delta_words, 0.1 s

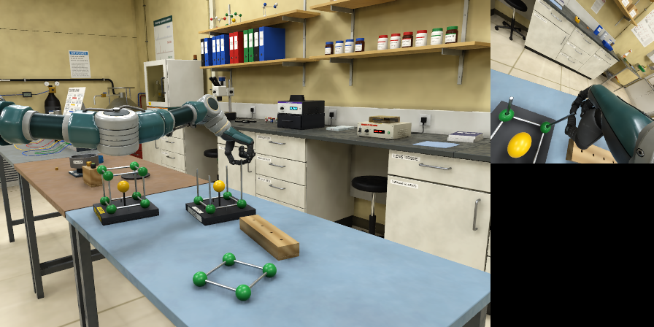R -14 255 1217, 7 100 2, 95 -7 29, 0, tips 18 37 106, 20 53 108, 7 45 63, -10 42 56, -22 42 51. Base. Camera 421, 0 20 98, 100 2 0

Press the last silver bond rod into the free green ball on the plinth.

R down 5 away 1t501505498i500495498m500500500r500500500l501499500 B500500500
